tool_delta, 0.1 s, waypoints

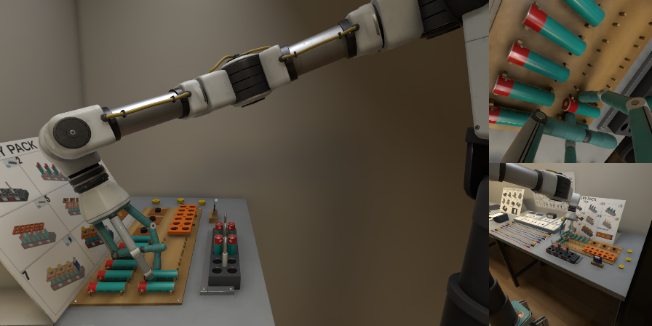R -174 334 472, 45 89 3, 89 -46 7, 49, tips 0 53 154, 17 10 200, -17 10 199. Base. Camera 351, 1 21 98, 100 -5 0

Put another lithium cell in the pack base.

R500500499501500500496t500500500i496498501m504498501 B500500500
